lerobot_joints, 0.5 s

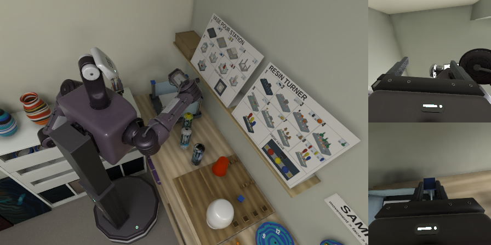R joints 105 3 -128 68 -67 -17 10, 689 -128 199, 59 -38 -71, -54 -84 0, 30. L joints -43 13 -13 135 8 90 99, 230 185 429, 0 0 100, -95 32 0, 110. Torso joints 827. Base. Camera -255 -559 1174, 55 30 -78, 58 -81 9
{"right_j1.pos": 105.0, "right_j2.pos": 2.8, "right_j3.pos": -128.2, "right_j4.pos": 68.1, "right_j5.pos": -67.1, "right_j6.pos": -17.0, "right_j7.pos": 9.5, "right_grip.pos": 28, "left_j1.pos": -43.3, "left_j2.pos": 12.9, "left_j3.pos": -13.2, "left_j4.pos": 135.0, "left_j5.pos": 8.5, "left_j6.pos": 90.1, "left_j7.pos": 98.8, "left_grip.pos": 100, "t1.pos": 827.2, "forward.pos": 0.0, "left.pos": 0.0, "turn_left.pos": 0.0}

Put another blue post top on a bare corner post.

{"right_j1.pos": 102.9, "right_j2.pos": 3.1, "right_j3.pos": -127.0, "right_j4.pos": 67.1, "right_j5.pos": -67.2, "right_j6.pos": -19.0, "right_j7.pos": 8.7, "right_grip.pos": 0, "left_j1.pos": -43.2, "left_j2.pos": 12.9, "left_j3.pos": -13.3, "left_j4.pos": 135.0, "left_j5.pos": 8.5, "left_j6.pos": 90.0, "left_j7.pos": 98.8, "left_grip.pos": 100, "t1.pos": 826.8, "forward.pos": 0.0, "left.pos": 0.0, "turn_left.pos": 0.0}
